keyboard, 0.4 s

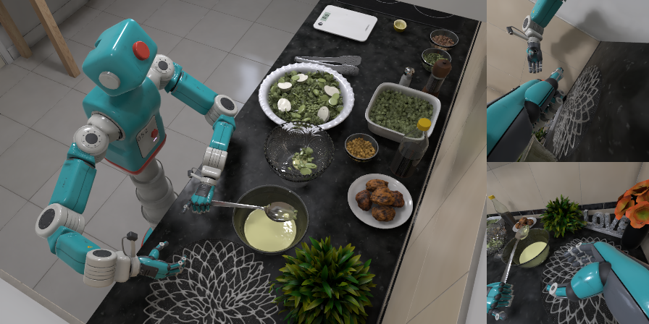R -190 836 350, 41 50 76, 79 23 -58, 41, tips 10 6 82, 14 56 82, 3 56 82, -8 56 81, -18 58 72. L -163 969 505, -8 84 -54, 34 53 78, 0, tips 36 -66 51, 15 -31 37, 3 -30 35, -8 -28 32, -20 -28 31. Camera 1936, -4 82 58, 100 4 0

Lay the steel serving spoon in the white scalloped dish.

-
